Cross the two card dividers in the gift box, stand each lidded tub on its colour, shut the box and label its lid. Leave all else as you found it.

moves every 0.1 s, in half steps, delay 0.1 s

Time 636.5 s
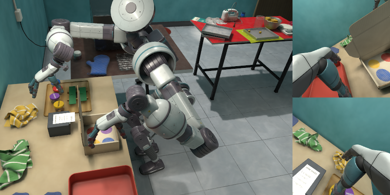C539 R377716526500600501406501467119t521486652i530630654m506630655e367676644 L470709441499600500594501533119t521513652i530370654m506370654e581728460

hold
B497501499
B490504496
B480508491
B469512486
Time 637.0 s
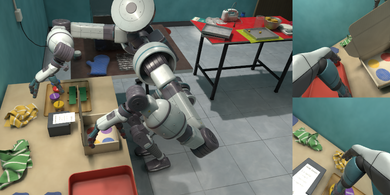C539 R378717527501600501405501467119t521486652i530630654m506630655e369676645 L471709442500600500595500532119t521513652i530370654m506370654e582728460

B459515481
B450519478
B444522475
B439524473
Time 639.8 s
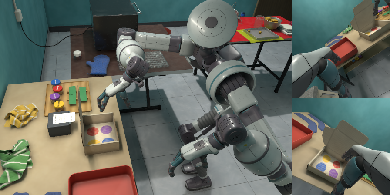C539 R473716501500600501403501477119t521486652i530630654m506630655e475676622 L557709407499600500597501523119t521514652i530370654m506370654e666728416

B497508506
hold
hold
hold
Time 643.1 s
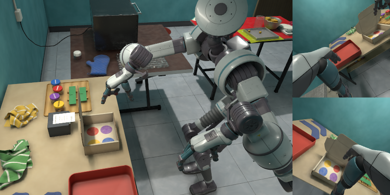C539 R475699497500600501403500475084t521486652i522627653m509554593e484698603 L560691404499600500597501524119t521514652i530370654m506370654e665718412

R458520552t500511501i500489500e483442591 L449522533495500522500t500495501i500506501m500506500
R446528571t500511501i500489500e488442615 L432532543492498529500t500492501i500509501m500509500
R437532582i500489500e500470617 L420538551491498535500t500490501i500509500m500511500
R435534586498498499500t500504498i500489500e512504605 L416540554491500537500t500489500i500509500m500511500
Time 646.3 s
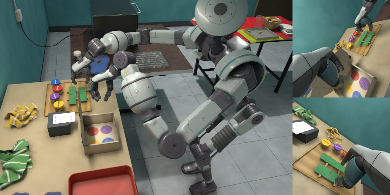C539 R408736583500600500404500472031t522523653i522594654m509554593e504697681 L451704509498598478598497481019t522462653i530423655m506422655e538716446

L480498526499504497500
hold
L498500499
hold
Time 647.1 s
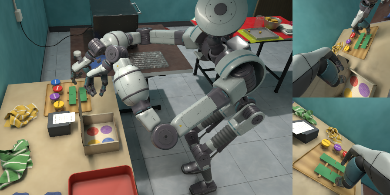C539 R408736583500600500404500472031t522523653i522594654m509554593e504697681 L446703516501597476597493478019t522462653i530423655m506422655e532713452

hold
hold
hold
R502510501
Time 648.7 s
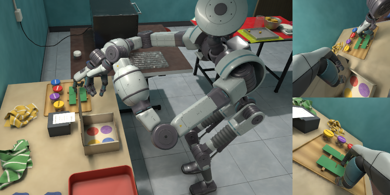C539 R408755585500600500403500474031t522523653i522594654m509554593e506703681 L446703516501597476597493478019t522462653i530423655m506422655e532713452

hold
hold
R501500498
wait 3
R500502500
R500506500
R500510500
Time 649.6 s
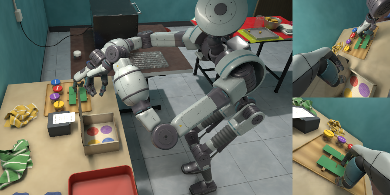C539 R408755585500600500403500474031t522523653i522594654m509554593e506703681 L446703516501597476597493478019t522462653i530423655m506422655e532713452

R501512498t500499500
R500498500t500497500
Rt499496501
hold
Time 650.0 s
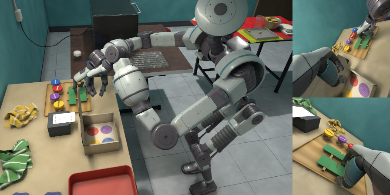C539 R408755584500600500403500474030t522524653i522594654m509554593e506704681 L446703515501597476597493478019t522462653i530423655m506422655e532713452

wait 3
R502500501t500497500
Rt500501500i500499500
Rt500505500i500496500
R500500500500498500500
Rt500505500i500496500
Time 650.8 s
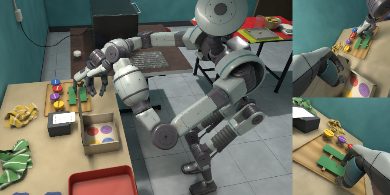C539 R408755585500600500403500474030t522524653i522594654m509554593e507704681 L446703516501597476597493478019t522462653i530423655m506422655e532713452

Rt500504500i501496500
Rt500504500
Rt500501500i500499500
Rt500504499i500496500m500500498
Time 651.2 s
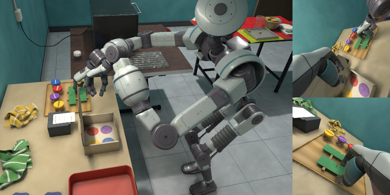C539 R408755585500600500404500473022t522529654i523589655m509554593e507704681 L446703516501597476597493478019t522462653i530423655m506422655e532713452

Rt500507498i500493499m500499496
Rt501508498i501492498
Rt500510498i501490498m500500496
Rm500500496
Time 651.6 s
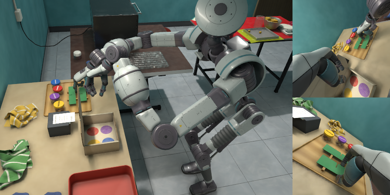C539 R408755585500600500404500473020t522530653i522588654m509553590e507704681 L446703516501597476597493478019t522462653i530423655m506422655e532713452

Rm500500496
Rm500500496
hold
Rt501509499m500500496
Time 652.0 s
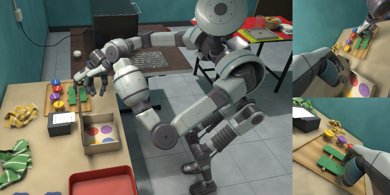C539 R408755585500600500404500473020t521531653i522588654m509554585e507704681 L446703516501597476597493478019t522462653i530423655m506422655e532713452

hold
Rm500500497
Rt502510498m500501498
hold
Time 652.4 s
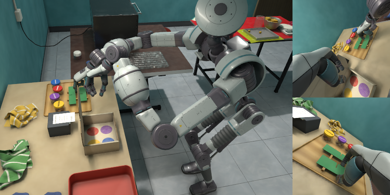C539 R408755585500600500404500473021t521531653i522588654m509554581e507704681 L446703516501597476597493478019t522462653i530423655m506422655e532713452

R501500498m500502498
hold
hold
hold
R500496500 L498500506
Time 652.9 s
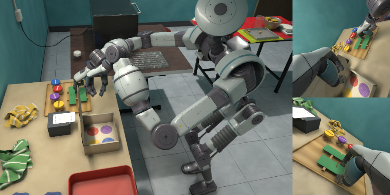C539 R408755584500600500404500473021t522531653i522588654m509556578e506704681 L446703515501597476597493478019t522462653i530423655m506422655e532713452

R500490500 L495500511
R500476500 L493500521
R500460500 L491502527
R500442500499500502500 L489502532
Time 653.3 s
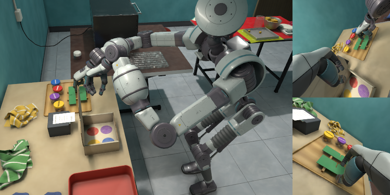C539 R408752584500600500404500473021t522531653i522588654m509556578e506703681 L445703518501597476597493478019t522462653i530423655m506422655e531713454

R503432499500502504500 L488502534
R510436498500504511500 L488500534
R516452494500506520500e509486519 L488502534
R523470492500508530500 L488502534
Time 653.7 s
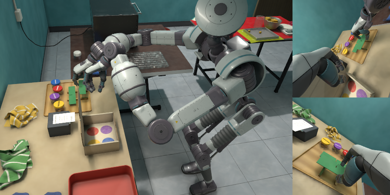C539 R409739584495600500403495475021t522531653i522588654m509556578e506699682 L442704525502597476597493478019t522462653i530423655m506422655e528712459

R526480489500508535500 L489502537
R529488488500510537500 L488502534
R528486486499510539500 L487502536
R530488486499510539500 L486502533e485478509
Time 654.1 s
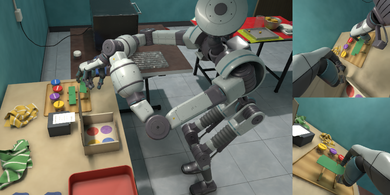C539 R413734582470596501406471482021t522531653i522588654m509556578e510701687 L439704532501597476597493478019t522462653i530423655m506422655e524711464

R530488486501510539500 L488502534e484460497
R528490486501510539500 L489500532e486454492
R528490486501510539500 L490502535e486460498
R527492488501510539500 L488502534e486470507
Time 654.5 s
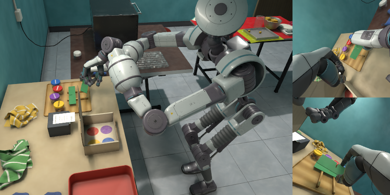C539 R418731579446584503417446488021t522531653i522588654m509556578e514707688 L437704539501597476597493478019t522462653i530423655m506422655e521705466

R526492485501510539500 L487502536e485472509
R526490485498510540500 L486500533e484460506
R525492487499510539500 L488502534e486456503
R525492487501512539500 L489502532e487458505
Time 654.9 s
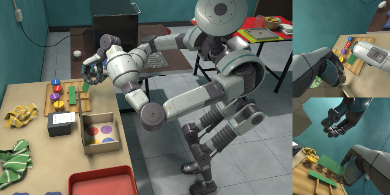C539 R422728577425566507434425494021t522531653i522588654m509556578e516715686 L434705546502597476597493478019t522462653i530423655m506422655e518698467

R526492485501512539500 L488504534e487472514
R526494485500512541500 L486502533
R523494486501510539500e501538468 L487502536
R521496485501510539500e497534466 L489500537
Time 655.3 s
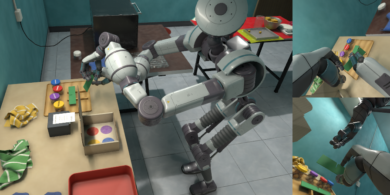C539 R427724574411543512456410499021t522531653i522588654m509556578e517723681 L431705553502597476597493478019t522462653i530423655m506422655e515691470

R521494487501512539500e496532464 L488500534
R521494487499512539500e497532462 L489500532
R518494488500510535500 L488502528
R514496488502508527500 L491502522
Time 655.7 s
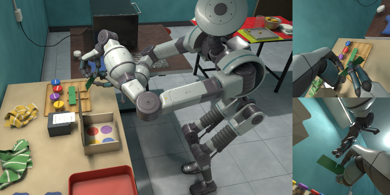C539 R431722572404521518479402501021t522531653i522588654m509556578e517730674 L429705560502597476597493478019t522462653i530423655m506422655e513690476

R509498493501506518500 L495502517
R506498496
hold
R500500500499500502500
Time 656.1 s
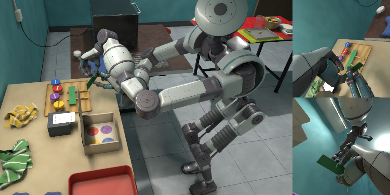C539 R433720571403507522493400501021t522531653i522588654m509556578e517733670 L428706563501597476597493478019t522462653i530423655m506422655e512690480

L500500500
hold
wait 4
L501500498
hold
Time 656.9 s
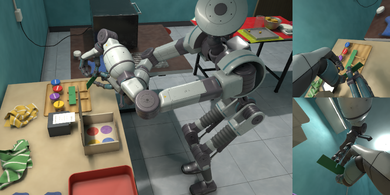C539 R433720571403507522494400502021t522531653i522588654m509556578e517733670 L428706563501597476597493478019t522462653i530423655m506422655e512690480

hold
hold
L497506497
Rt500509498 L492512492497500501500
L488522488
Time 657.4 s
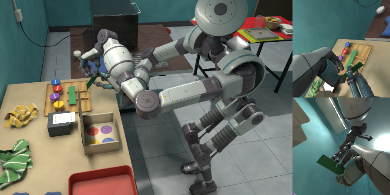C539 R433720571403507522494400502021t522531653i522588654m509556578e517733670 L428706563501597476597493478019t522462653i530423655m506422655e512690479

L487530486499502502500
L488534486499502502500
L492532488
L497528492
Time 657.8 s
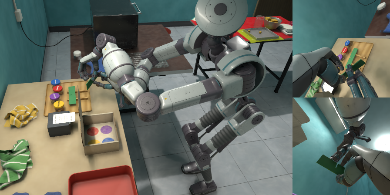C539 R433720571403507522494400502021t522531653i522588654m509556578e517733670 L425711560500597475597494477019t522462653i530423655m506422655e513693478

L500522494
L502512496
hold
hold
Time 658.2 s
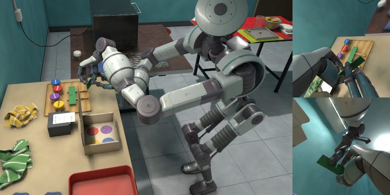C539 R433720571403507522494400502021t522531653i522588654m509556578e517733670 L425716559500597475597494477019t522462653i530423655m506422655e514696477

Lt500498500i500503500m500502500
Lt500495500i500506500m500505500
Li500506500m500505500
Lt500495500i500506500m500505500
Lt500495500i500506500m500505500
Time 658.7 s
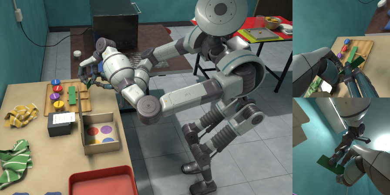C539 R433720571403507522494400502021t522531653i522588654m509556578e517733670 L425716559500597475597494477011t522458653i530427655m506426655e514696477

Lt500495500i500507500m500505500
Lt500495500m500506500
Lt500499500i500503499m500502500
L500502500t500496498i500504498m500501499
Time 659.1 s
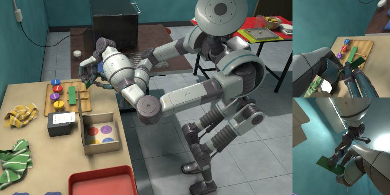C539 R433720571403507522494400502022t521531653i522588654m509556578e517733670 L425716559500597475597494477001t522454654i530434656m506432655e514696477

Lt500492497i500506498
Lt501489496i500507497m500502498
Lt501490497
Lm500503499
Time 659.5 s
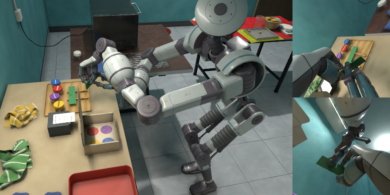C539 R433720571403507522494400502022t521531653i522588654m509556578e517733670 L425716559500597475597494477000t522453653i530435655m506432654e514696477

hold
Li499507498
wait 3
Rt501505499i501496499
Rt499500500i500499500
Rt500499500i500501500
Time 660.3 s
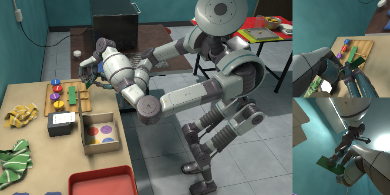C539 R433720571403507522494400502022t521530653i522588654m509556578e517733670 L425716559500597475597494477000t522453653i530435655m506432654e514696477

hold
Rt500499500i500501500
Rt500499500i500501500
Rt500495500i499505500m500500501
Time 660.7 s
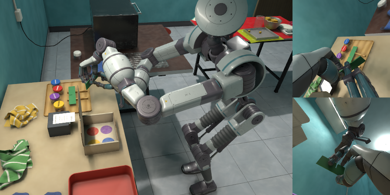C539 R433720571403507522494400502024t521529653i522590654m509556578e517733670 L425716559500597475597494477000t522453653i530435655m506432654e514696477

Rt500491500i499508500m500499506
Ri499506500m500500507
Ri500502500m500500507
Rm500500507
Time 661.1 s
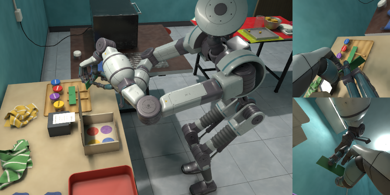C539 R433720571403507522494400502035t521521653i521597655m509555583e517733670 L425716559500597475597494477000t522453653i530435655m506432654e514696477

Rm500499506
Rm500499505
hold
R503500499m500500502
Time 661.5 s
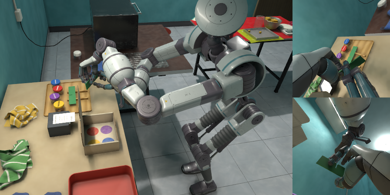C539 R433720571403507522494400502036t521520653i521597655m509554592e517733670 L425716559500597475597494477000t522453653i530435655m506432654e514696477

R507500499
R521498496
R541496491
R561496485501500498500e506508500 L502498496
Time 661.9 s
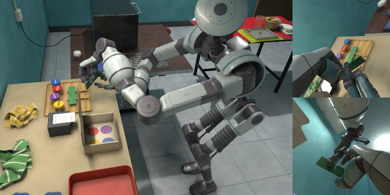C539 R436720570403507522494400502036t521519653i521597655m509555593e517734670 L425716559500597475597494477000t522453653i530435655m506432654e514696477

R574496484500500496500e508510501 L506498492500504500500
R568492488500498489500t500502500i500499500e510506507 L516500477500512500500
R552492496500494480500t501506500i501495500m500500498 L531502457502520501500
R531490504501492472500t500501500i500499500m499500500 L542502437502528501500e540514411
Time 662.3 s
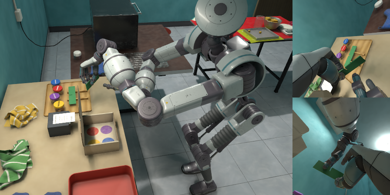C539 R450719568403512521488401502035t521520653i521596655m509555593e519736670 L427716556498597475596494472000t522453653i530435655m506432654e515696474

R518492508501492466500 L552504424502536501500e553516396
R511492511500492463500t500498500i500501500m500500501 L556502419503538499500e560516393
R505492513500490463500 L557502418503540499500e568518396
R495496513501490461500 L553506416503540499500e569514403
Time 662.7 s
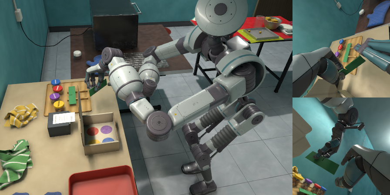C539 R453719569407532516468405500034t521521653i522595655m508555593e521733676 L436716543492597477588496452000t522453653i530435655m506432654e525700454

R477500512501490461500 L547508416503540499500
R456506512500490463500 L535514413503538499500
R436512512500490463500e487456525 L517522409503538499500
R423516513499490461500e484452522 L502528408503540499500
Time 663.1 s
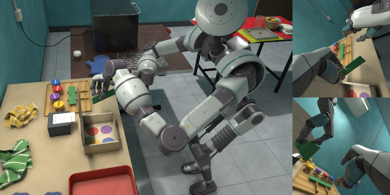C539 R450720571417556510444417496034t522521653i522595655m509555593e520726682 L445718526485597481571497430000t522453653i530435655m506432654e539702436

R416516514499490461500e482452516 L494534406503540497500
R416516514499490461500e482456512 L491534407503540499500
R416518514499490462500e480458507 L491536407503538499500
R414518513500490463500e478460501 L490530411502536501500
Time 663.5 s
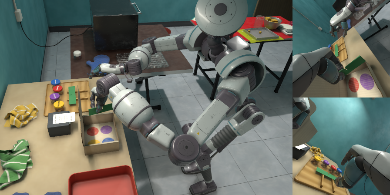C539 R432725574438578505422438490034t522521653i522595655m509555593e516717685 L445725505480597488546499411000t522453653i530435655m506432654e551704426

R414518513500490463500e474462494 L490528420502534501500
R414516513499490461500 L493522440502526501500
R413520515499490461500 L495514461501516498500
R413520515499490462500 L497508481499508497500
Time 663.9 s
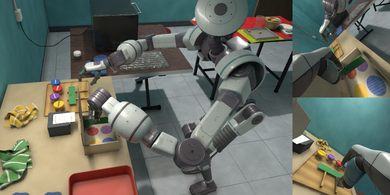C539 R416730576461592502409462484034t522521653i522595655m509555593e511709684 L443730491477597495526501403000t522453653i530435655m506432654e556705422

R414520513499490462500
R415520512500490463500e458472456
R417520511500490465500e456472449
R431518510499492471500
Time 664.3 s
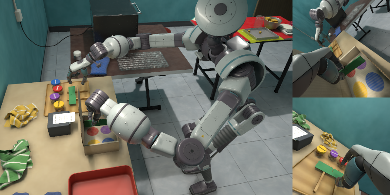C539 R402733578484599500404484478034t522521653i522595655m509555593e503704676 L443730489478597495524500403000t522453653i530435655m506432654e555705422

R451512508500494480500
R472508505500498489500 L502500501
R488504503502500496500
hold
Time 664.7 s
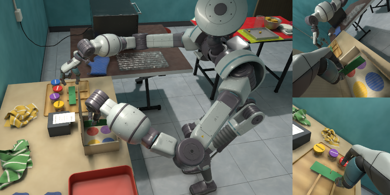C539 R392736579500600500403500474034t522521653i522595655m509555593e497701668 L443731489478597494524500403000t522453653i530435655m506432654e555705422

hold
R500500500500500500500
hold
hold
L501506498504498502500t501492498m500501499
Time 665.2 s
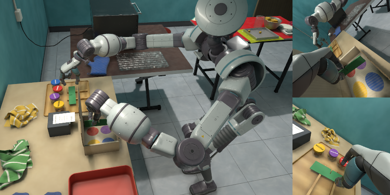C539 R392736579500600500403500474034t522521653i522595655m509555593e497701667 L443730489478597494524500403000t522453653i530435655m506432654e556705422

L501514498506496502500t501494498i500506498
L500530496507492503500i500505498
L499540497507492503500t501495499
L501550498506494502500i500504499m500501500
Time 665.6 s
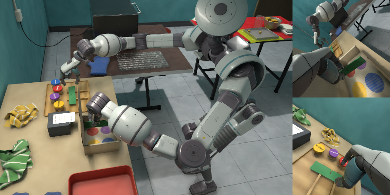C539 R392736579500600500403500474034t522521653i522595655m509555593e497701667 L443733489477597497527503404000t522453653i530435655m506432654e558708422

L500554500504498502500t501496499
L500552500
L500548500
L500538500
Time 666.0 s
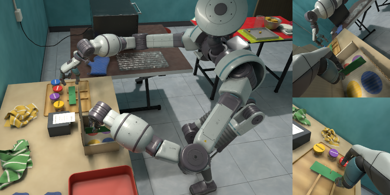C539 R392736579500600500403500474034t522521653i522595655m509555593e497701667 L443744489476597499529506405000t522454653i530435655m506432655e561713422

L502530501i500503499
L500518500
L500512500
hold
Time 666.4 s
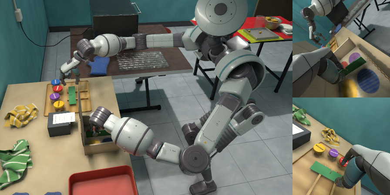C539 R392736579500600500403500474034t522521653i522595655m509555593e497701667 L443750489476597499529506405000t522454653i530435655m506432655e562716423

hold
hold
hold
L500504500503496499500
L500506500504494500500
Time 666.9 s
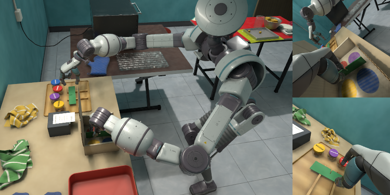C539 R392736579500600500403500474034t522521653i522595655m509555593e497701667 L443751489476597499529506405000t522454653i530435655m506432655e562717423

L500510500504494500500
L500508500
L500500500500500500500
hold
